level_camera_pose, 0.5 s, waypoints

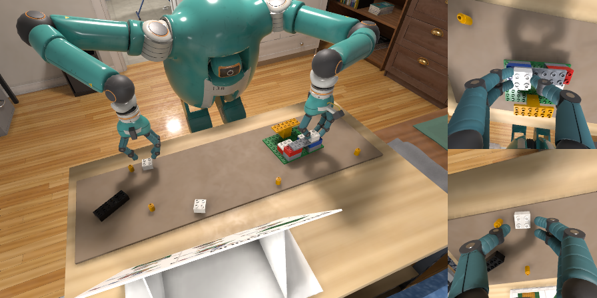R -279 594 596, 1 100 0, 97 -1 22, 39, tips 0 -29 145, 12 27 146, -12 28 146. L 252 573 643, 4 100 1, -89 4 -45, 25, tips 0 21 144, 12 -21 146, -12 -21 146. Base. Camera 1436, -3 70 71, 100 5 0
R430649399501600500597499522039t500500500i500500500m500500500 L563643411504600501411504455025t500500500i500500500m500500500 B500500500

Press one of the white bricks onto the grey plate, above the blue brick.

R430653399501600500597499522040 L563643411504600501411504455013
